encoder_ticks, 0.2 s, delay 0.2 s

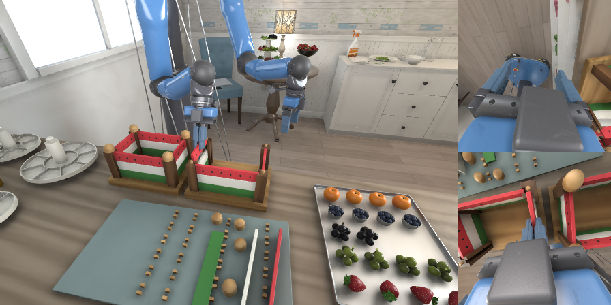R joints 15 -14 131 -19 -102 49, 353 -361 152, 14 -36 -92, -94 -34 -1, 7. L joints -27 26 80 0 -106 27, 532 -14 125, 0 0 -100, 0 -100 0, 94. Torso joints 764. Base. Camera 768 -806 539, -46 68 -57, 83 55 -1
2218,1893,3534,1836,882,2604,7,1741,2341,2958,2048,845,2355,94,764,0,0,2048

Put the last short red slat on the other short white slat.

2218,1878,3496,1839,934,2621,0,1741,2341,2958,2048,845,2355,94,764,0,0,2048
